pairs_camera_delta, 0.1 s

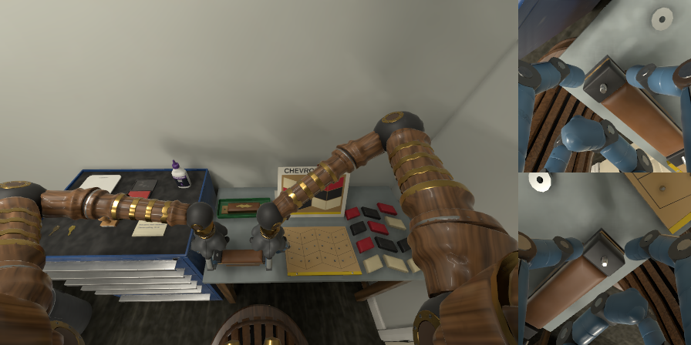R 33 323 757, 0 68 73, 3 73 -68, 70, tips 0 -45 179, 43 0 178, 0 45 179, 25 0 114. L -177 323 755, 0 69 73, -3 -73 69, 70, tips 0 45 179, 43 0 179, 0 -44 179, 26 0 113. Base. Camera 888, 0 -68 -73

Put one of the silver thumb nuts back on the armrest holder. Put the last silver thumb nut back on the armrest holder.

R: position x=-1 y=-14 z=+4 rotation rx=+0.0 ry=-1.5 rz=-1.7 grip=-9 thumb thumb_x=+0 thumb_y=+7 thumb_z=+0 index index_x=-4 index_y=+0 index_z=+0 middle middle_x=+0 middle_y=-6 middle_z=+0 ring ring_x=-35 ring_y=+0 ring_z=+48 | L: position x=+0 y=-22 z=+3 rotation rx=+0.0 ry=-8.2 rz=-8.8 grip=-9 thumb thumb_x=+0 thumb_y=-6 thumb_z=+0 index index_x=-5 index_y=+0 index_z=+0 middle middle_x=+0 middle_y=+6 middle_z=+0 ring ring_x=-36 ring_y=+0 ring_z=+48 | base forward=+0 left=+0 turn_left=+0.0
